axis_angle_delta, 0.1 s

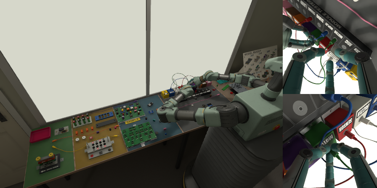R 687 -27 67, 55 41 -72, 60 40 69, 7, tips 0 -7 146, 11 5 147, -13 7 148. L 562 93 110, 58 -41 -70, -61 35 -71, 26, tips 0 21 146, 18 -10 146, -18 -11 146. Base. Camera -338 821 1099, 70 -25 -67, -35 -94 -2

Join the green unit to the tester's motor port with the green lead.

right position: 0.1 0.0 0.2; rotation: -0.50 0.83 -0.26 0.1; gripper: 0.7; thumb: 0.0 -0.5 0.0; index: 0.0 0.1 -0.1; middle: 0.0 0.0 -0.1
left position: 0.0 0.0 0.0; gripper: 2.6; thumb: 0.0 0.0 0.0; index: 0.0 0.0 0.0; middle: 0.0 0.0 0.1
base: 0.0 0.0 0.0
